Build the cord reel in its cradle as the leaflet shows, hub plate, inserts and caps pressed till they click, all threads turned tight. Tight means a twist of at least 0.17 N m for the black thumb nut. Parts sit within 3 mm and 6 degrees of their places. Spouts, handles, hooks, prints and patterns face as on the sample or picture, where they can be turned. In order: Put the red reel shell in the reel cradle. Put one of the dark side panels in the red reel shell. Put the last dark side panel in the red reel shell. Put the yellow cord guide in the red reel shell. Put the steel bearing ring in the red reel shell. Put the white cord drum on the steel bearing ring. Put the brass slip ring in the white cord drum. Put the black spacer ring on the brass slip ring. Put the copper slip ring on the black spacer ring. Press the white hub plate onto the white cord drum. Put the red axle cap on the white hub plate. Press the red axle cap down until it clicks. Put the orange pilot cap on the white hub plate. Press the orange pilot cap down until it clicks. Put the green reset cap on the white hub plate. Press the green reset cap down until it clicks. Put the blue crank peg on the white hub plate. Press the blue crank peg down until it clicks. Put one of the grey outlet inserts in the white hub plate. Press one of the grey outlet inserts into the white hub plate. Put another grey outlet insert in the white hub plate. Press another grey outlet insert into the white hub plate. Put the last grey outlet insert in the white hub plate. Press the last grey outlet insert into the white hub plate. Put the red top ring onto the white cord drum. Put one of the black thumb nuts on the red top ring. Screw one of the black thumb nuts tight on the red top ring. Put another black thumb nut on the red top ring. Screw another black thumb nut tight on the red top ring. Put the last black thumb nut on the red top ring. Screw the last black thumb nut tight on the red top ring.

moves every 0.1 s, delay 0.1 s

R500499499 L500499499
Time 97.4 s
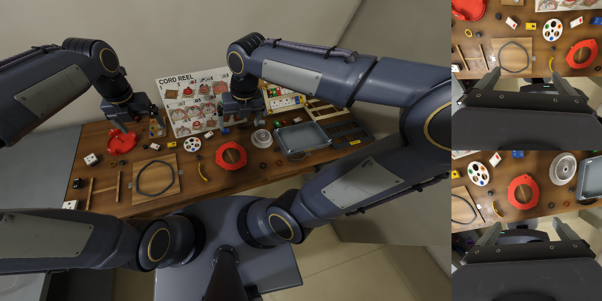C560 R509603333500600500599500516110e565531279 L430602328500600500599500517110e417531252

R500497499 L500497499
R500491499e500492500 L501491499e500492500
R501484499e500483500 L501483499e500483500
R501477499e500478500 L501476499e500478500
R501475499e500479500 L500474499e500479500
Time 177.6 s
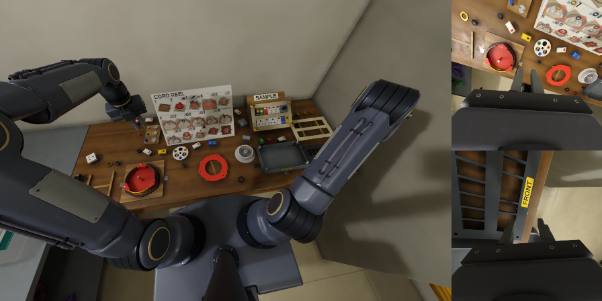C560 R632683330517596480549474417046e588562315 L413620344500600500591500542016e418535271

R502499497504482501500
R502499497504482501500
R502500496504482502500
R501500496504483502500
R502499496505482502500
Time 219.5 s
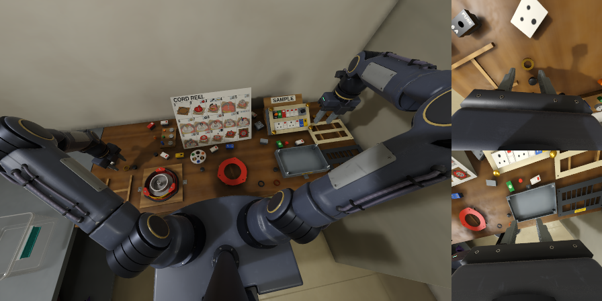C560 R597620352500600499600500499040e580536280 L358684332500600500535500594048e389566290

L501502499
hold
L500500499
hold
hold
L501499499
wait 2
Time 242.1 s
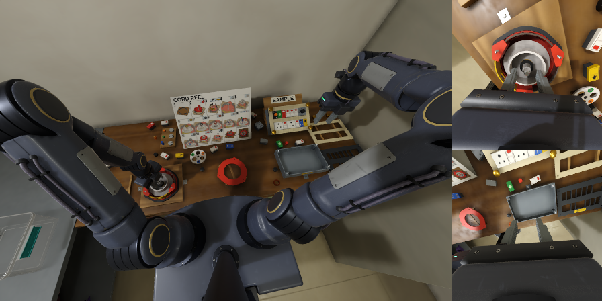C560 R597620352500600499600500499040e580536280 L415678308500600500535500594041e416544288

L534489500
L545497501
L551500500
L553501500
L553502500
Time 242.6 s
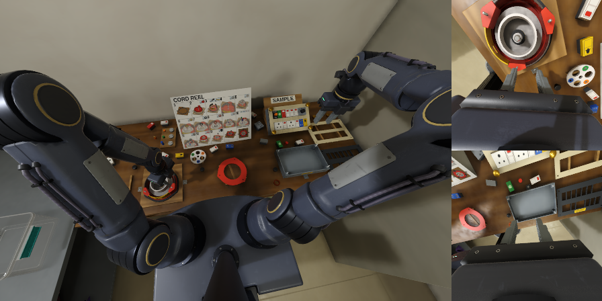C560 R597620353500600499600500499040e580536280 L435672308500600500535500594041e431538286

L552502501500500499507e538502507
L552501501e536503504
L554501500e538503501
L554501500e539504499
L553501500e536506497
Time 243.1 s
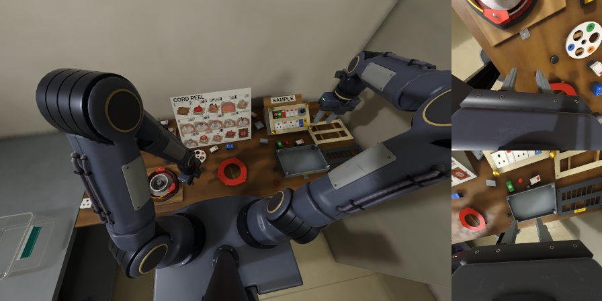C560 R597620353500600499600500499040e579536280 L464673309500600500535500594045e454539289

L552501501e534507496
L553502501e534508495
L552501500e533509495
L551501500e531509494
L552501501e530511494
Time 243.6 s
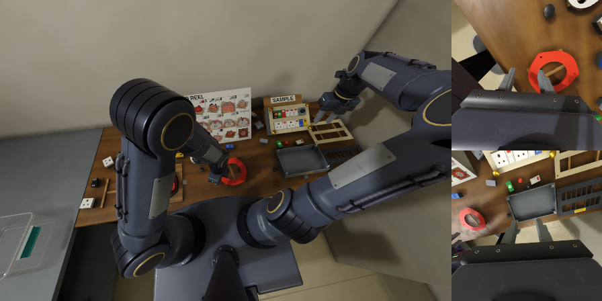C560 R597620353500600499600500499040e579536280 L493674310500600500535500594048e473543287

L553501500e530513493
L552501500e529514493
L553501500e528516494
L551501501e526517495
L552501501e527519495
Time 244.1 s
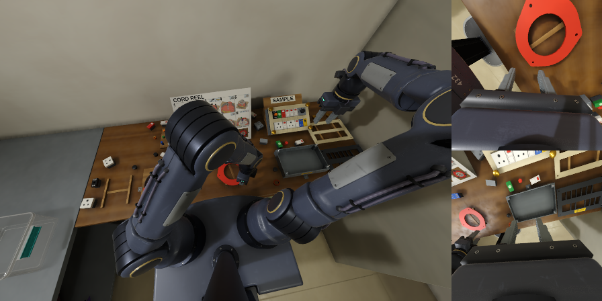C560 R596620353500600499600500499040e579536280 L522675311500600500535500594048e490550283

L552501501e527521495
L553501501e526524495
L552501500501500500500e525527496
L549502500e524528497
L542507500e522529499
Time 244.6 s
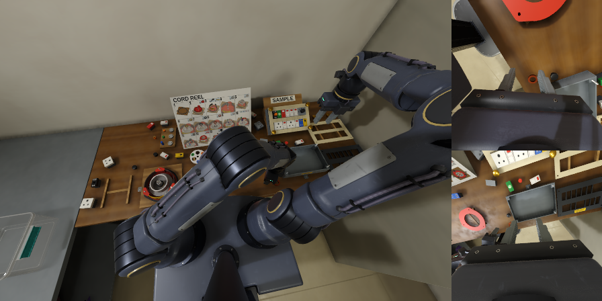C560 R596620353500600499600500499040e579536280 L551676312499600500535500594048e504562280

L532513500e518529500
L519517500
L507516500
L501512500
L499506499
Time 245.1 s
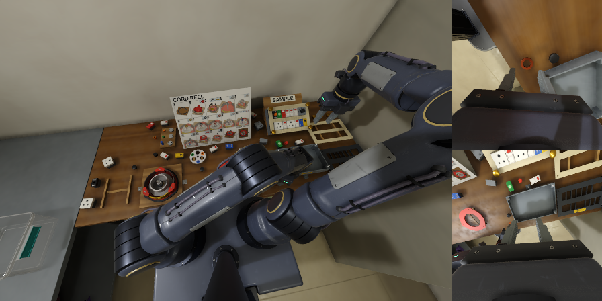C560 R596620353500600499600500499040e579536280 L566683312499600500535500594048e513576280

L499502499
L499501499
hold
hold
hold
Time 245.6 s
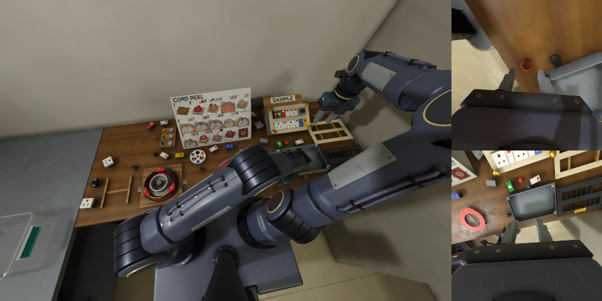C560 R596620353500600499600500499040e579536280 L566685312500600500535500594048e513577281

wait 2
L499505499
L499511499
L499519499
L500522499
L499519499
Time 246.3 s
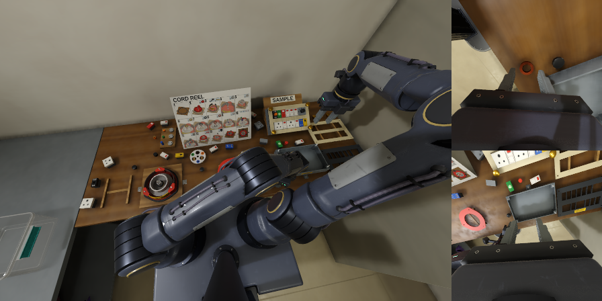C560 R596620353500600499600500499040e579536280 L566691312500600500535500594048e514580281

L499511499
L500505499
hold
L499499499
L499499499500500500480
hold
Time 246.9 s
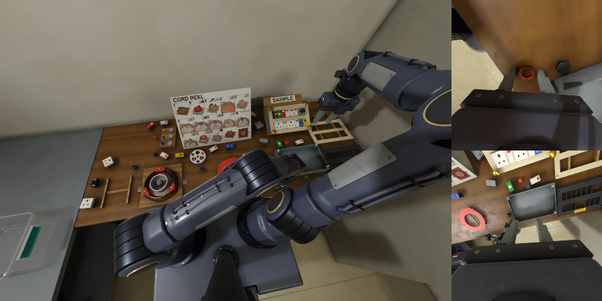C560 R596620353500600499600500499040e579536280 L566696312500600500535500594048e516585282

hold
L499499499
hold
hold
L499499499500500500494
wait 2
L499493499
L499486499
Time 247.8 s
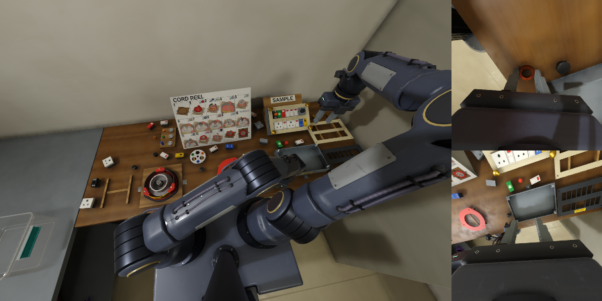C560 R596620353500600499600500499040e579536280 L566696312500600500535500594033e516585282

L499474499
L497464499
L489462499
L478467498
L465478498
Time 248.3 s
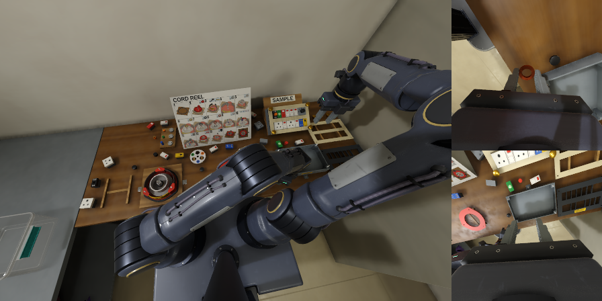C560 R596620353500600499600500499040e579536280 L564682312500600500535500594033e511573280

L454488498500500500500
L448495498
L447497498
L447498498
L448499497
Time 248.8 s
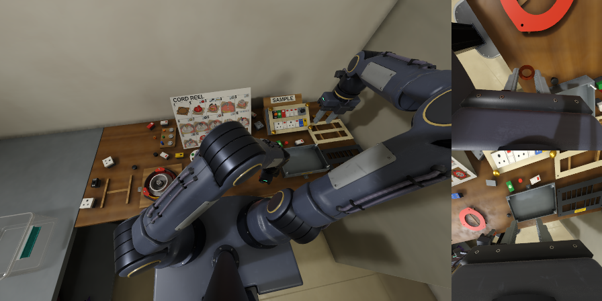C560 R596620353500600499600500499040e579536280 L540675311500600500535500594033e499557281

L447499497
L446498498
L446498498
L448498498
L448498498e469488510
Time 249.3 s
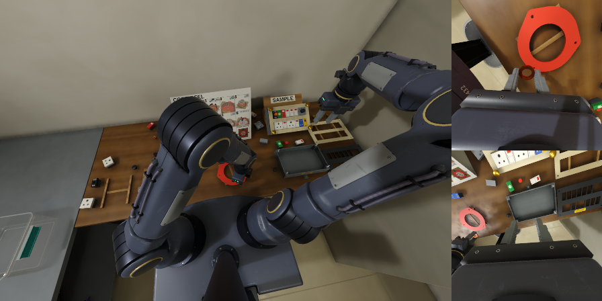C560 R596620353500600499600500499040e579536280 L511675311500600500535500594033e484547284

L447498498
L447498497
L448499497
L447499498
L446498498
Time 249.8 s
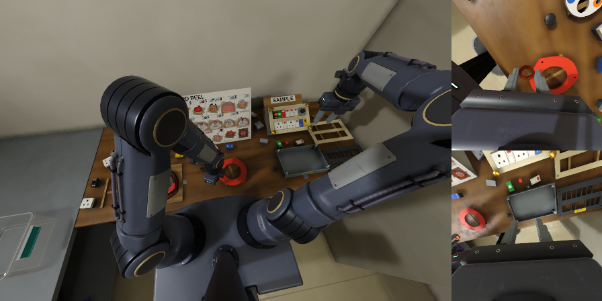C560 R596620353500600499600500499040e579536280 L483674310500600500535500594033e467542288

L448498498
L447498498
L448498498
L448499498
L446499497
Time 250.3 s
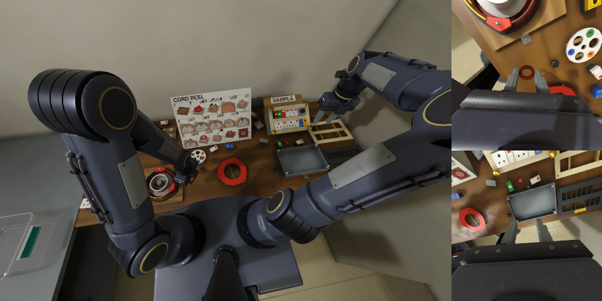C560 R597620352500600499600500499040e579536280 L454673309500600500535500594033e446539290

L446498497
L448498497
L449499498
L455501499e466504491
L463505498e472507495
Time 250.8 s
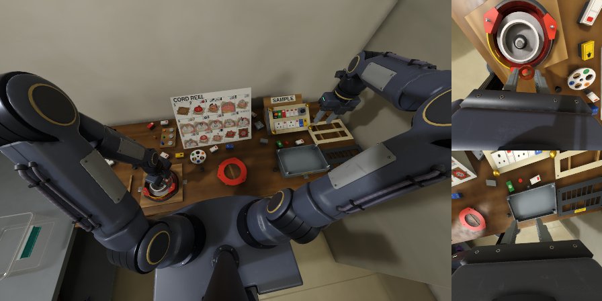C560 R597620353500600499600500499040e580536280 L426673308500600500535500594033e424539285

L478511499
L490515499
L496513500
L499508499
L500505499
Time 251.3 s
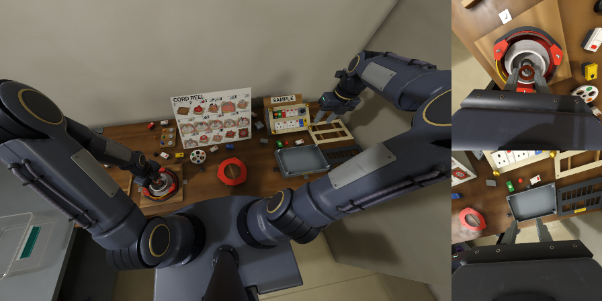C560 R597620353500600499600500499040e580536280 L415679308500600500535500594033e415544288

L500504499
hold
L500501499
hold
hold
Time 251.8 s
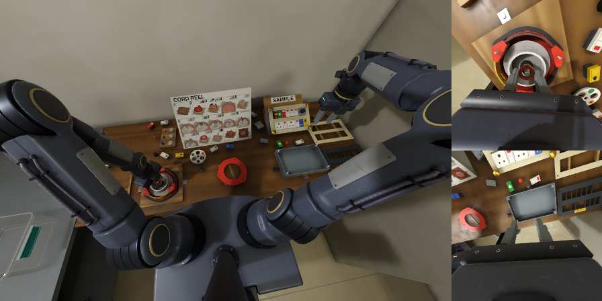C560 R597620352500600499600500499040e580536280 L415681308500600500535500594033e415546290

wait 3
L500501499
hold
L500502500
L500502500
L500502499
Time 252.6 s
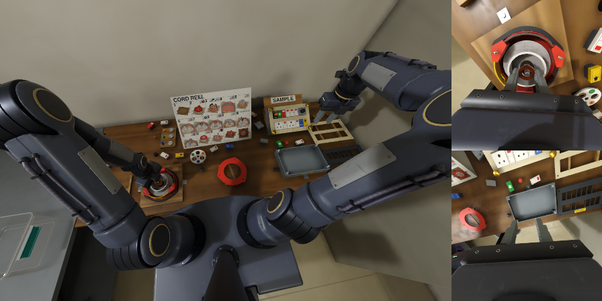C560 R597620353500600499600500499040e580536280 L415682308500600500535500594033e415546291

L499502499
L499502499
L500502499
L500502499
L500502499
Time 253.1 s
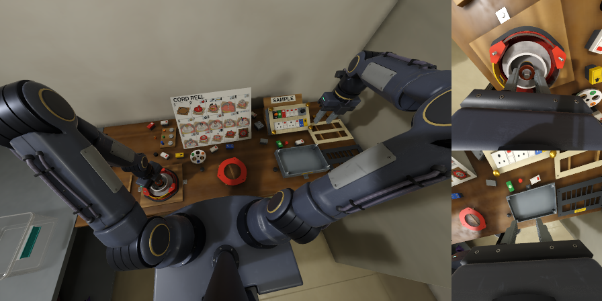C560 R597620352500600499600500499040e580536280 L415683308500600500535500594033e415547293

hold
hold
hold
L500501499
L500504499
L500506499
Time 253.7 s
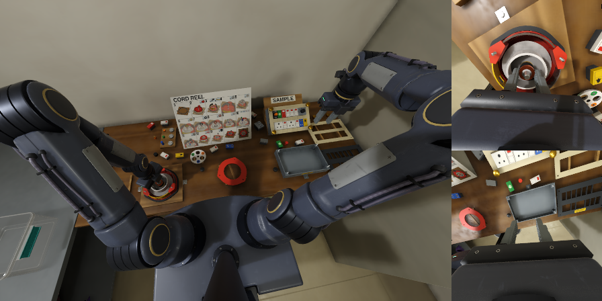C560 R597620352500600499600500499040e580536280 L415684308500600500535500594033e415548294

L500506499
L499504499
L499503499
hold
hold
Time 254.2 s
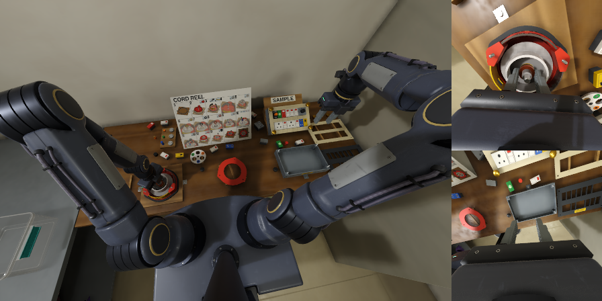C560 R597620352500600499600500499040e580536280 L415687308500600500535500594033e415550297

hold
hold
L500500499500500500510
L500500499500500500508
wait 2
L500500499
hold
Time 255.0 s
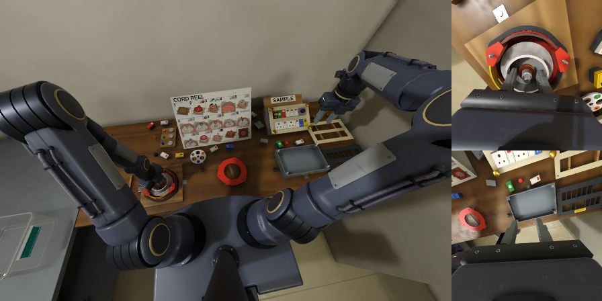C560 R597620352500600499600500499040e580536280 L415687308500600500535500594041e415551297

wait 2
L500494499
L500486499
L501475500
L502467501
L508471507
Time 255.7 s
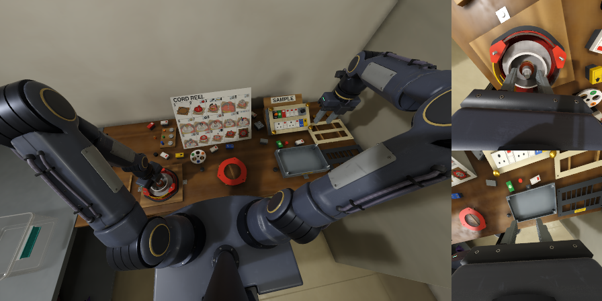C560 R597620352500600499600500499040e580536280 L415681308500600500535500594041e416546291

L516482515
L526492525
L533500532500500500540
L538504535500500500540
L538504535500500500540
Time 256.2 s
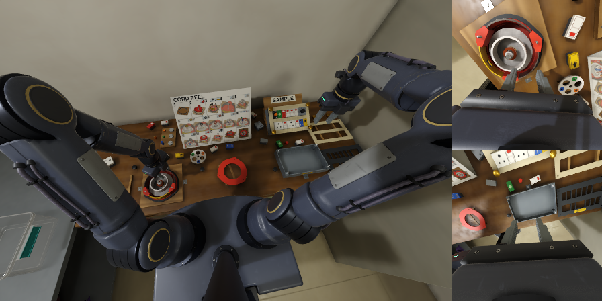C560 R597620353500600499600500499040e580536280 L426673319500600500535500594041e424541289

L538504535501500500540
L539504536501500499540e521513522
L538504536500500499538e519515521
R499499499 L536505535e522516521
L532509529e521517520
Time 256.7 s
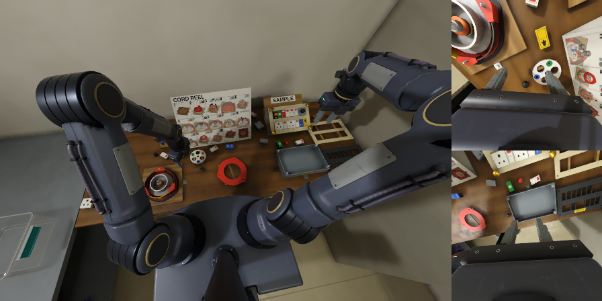C560 R597620352500600499600500499040e579536280 L447675338500600500535500594088e437548301

L524514522
L513518513
L505518505
L500512500
L499506499
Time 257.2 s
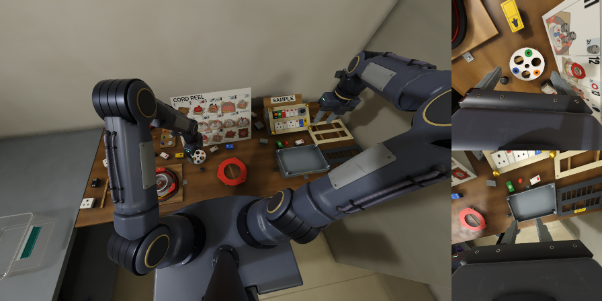C560 R597620352500600499600500499040e579536280 L458683349500600499535501594106e445557311

L499502499
L499501499
hold
hold
hold
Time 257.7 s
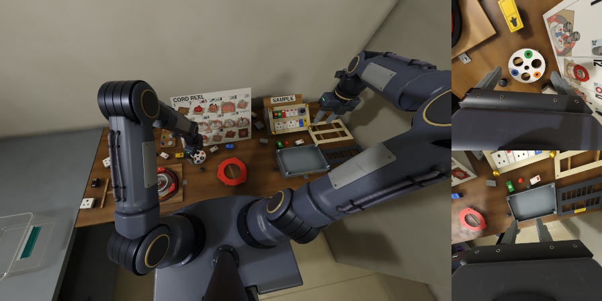C560 R597620352500600499600500499040e579536280 L458685349500600500535500594106e446559312

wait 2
L500503499
L500508499
L499513499
L499515499
L499513499
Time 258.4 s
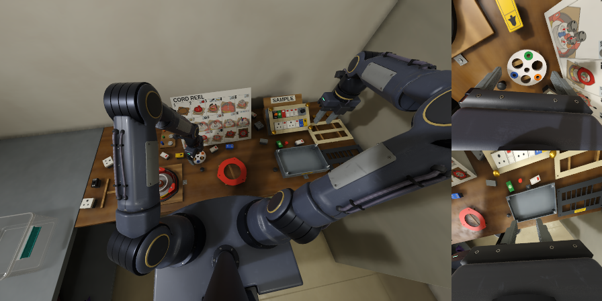C560 R597620352500600499600500499040e579536280 L458690349500600500535500594106e446561313

L499509499
hold
hold
L500499499501500500472
hold
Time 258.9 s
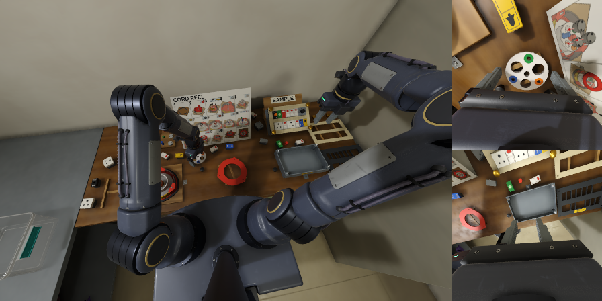C560 R597620352500600499600500499040e579536280 L458693349500600500535500594106e447564316

hold
hold
hold
hold
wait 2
L499494499
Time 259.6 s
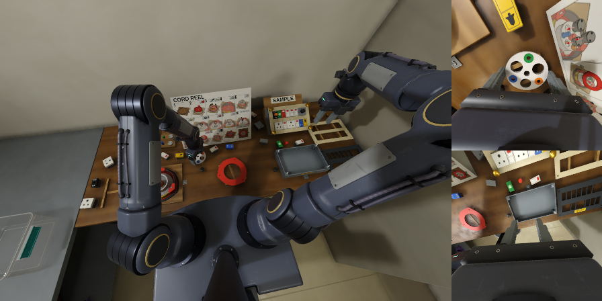C560 R597620352500600499600500499040e579536280 L458693349500600501535500594089e447564315

L499487499
L498476498
L496468496
L489467489
L480471481
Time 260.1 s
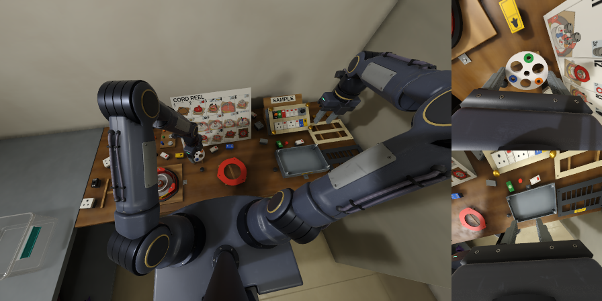C560 R597620352500600499600500499040e579536280 L457684348500600501535499594089e446557310

L471480473
L466489467
L464493465499499500500
L463495464
L462495464
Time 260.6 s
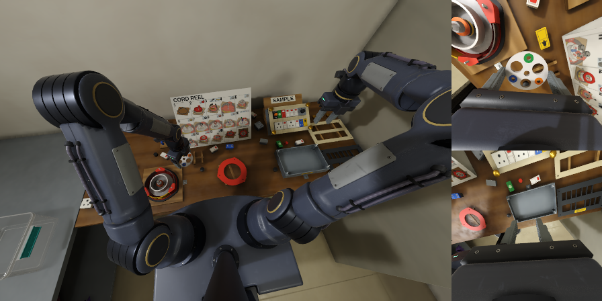C560 R597620352500600499600500499040e579536280 L442674334500600500534499594089e435546298

L463495465
L463494465500499500500
L464495466e475492475
L469496470e478495477
L475499475e484497483
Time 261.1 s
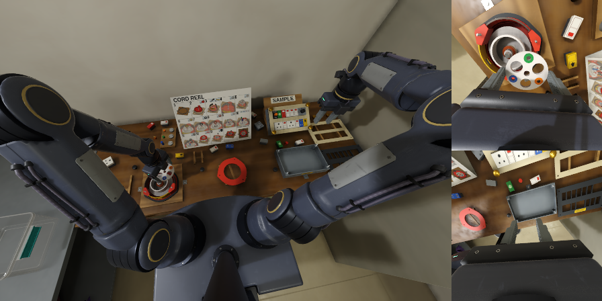C560 R597620353500600499600500499040e580536280 L422671315501600500533499594089e421540285

L484505484e491501496
L492509492e495505508
L497510496e498506511
L499507499e500505508
L500505499e500504506
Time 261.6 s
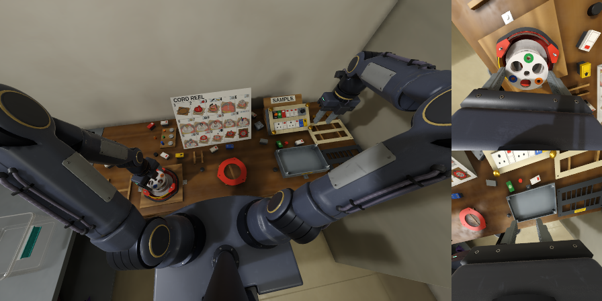C560 R597620353500600499600500499040e580536280 L415674308500600500533500594089e416541283

L500503499e500503505
L500502499e500502504
L500501499e500501502
Le500501501
L500500499
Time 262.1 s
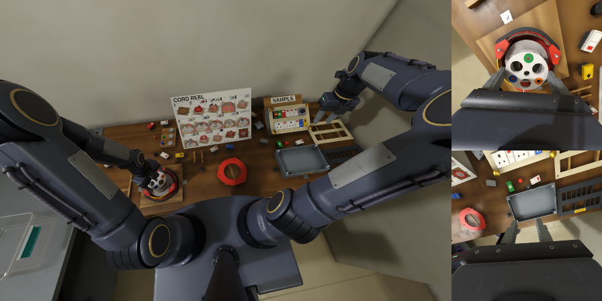C560 R597620353500600499600500499040e580536280 L415676308500600500533500594089e416542286

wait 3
L500501499
L500502499
L500502499
L500502499
L500502499
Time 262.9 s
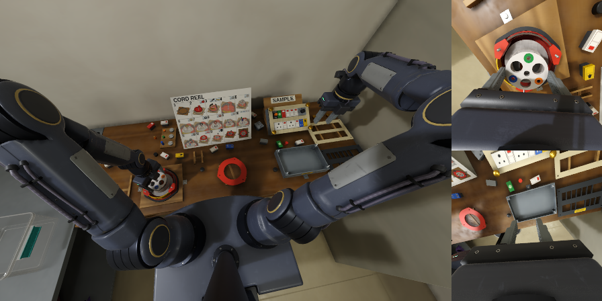C560 R597620353500600499600500499040e580536280 L415677308500600500533500594089e416543287

L500502499
L500502499
L500502499
L500503499
L500504499
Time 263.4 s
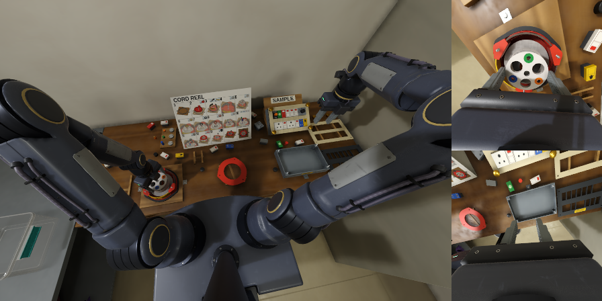C560 R597620353500600499600500499040e580536280 L415679308500600500533500594089e416544288

L500506499
L500507499
L500506499
L500504499
hold
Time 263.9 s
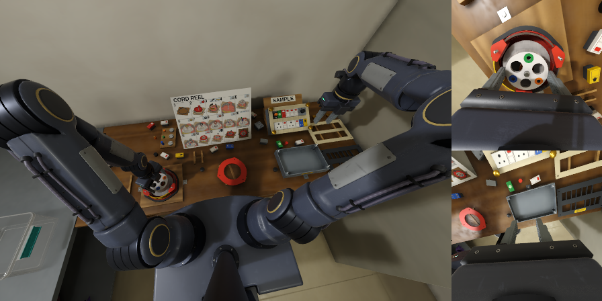C560 R597620353500600499600500499040e580536280 L415682308500600500533500594089e416546292

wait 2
L500504499
L500507499
L500510499
L500513499
L500513499
